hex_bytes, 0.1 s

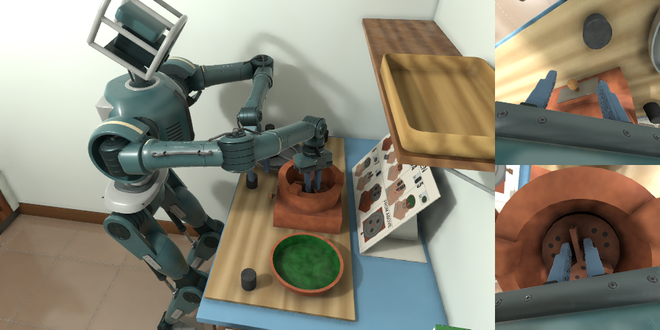R 197 753 853, 5 98 -17, -94 0 -34, 21. L 27 762 937, 13 98 -16, 76 0 65, 62. Base. Camera 876, -1 61 79, 100 2 0

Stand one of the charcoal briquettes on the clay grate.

83B84073280F8017ADD03800800800800800800706800800800
